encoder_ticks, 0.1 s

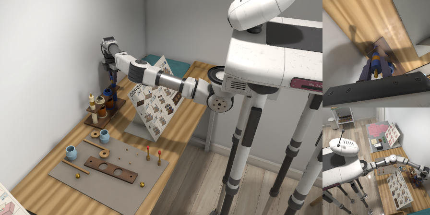R joints -3 98 104 55 76 83 70, 854 -271 170, 0 0 -100, -86 51 0, 24. Torso joints 685. Base. Camera 217 1004 1126, 20 -74 -64, -96 -28 1
2015,3161,3229,2674,2907,2996,2846,24,685,0,0,2048

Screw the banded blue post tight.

2013,3151,3210,2674,2926,3006,3179,0,685,0,0,2048
